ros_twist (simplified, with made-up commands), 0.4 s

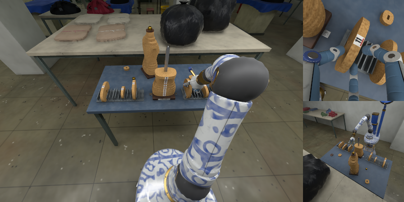R 584 -203 117, 60 -4 -80, -7 -100 0, 39, tips 0 -27 146, 24 14 147, -24 14 147. Base. Head -7 49. Camera 18 142 644, 66 -8 -75, -12 -99 0

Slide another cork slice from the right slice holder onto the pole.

twist: {linear: {x: 0.002, y: -0.001, z: -0.004}, angular: {x: 0.00, y: 0.00, z: 0.00}}
gripper: {position: 0.031}
thumb: {thumb_x: 0.000, thumb_y: 0.011, thumb_z: 0.000}
index: {index_x: -0.012, index_y: -0.007, index_z: 0.000}
middle: {middle_x: 0.010, middle_y: -0.007, middle_z: 0.000}
cmd_vel: {linear: {x: 0.000, y: 0.000}, angular: {z: 0.000}}
head: {pan: 0.00, tilt: 0.00}
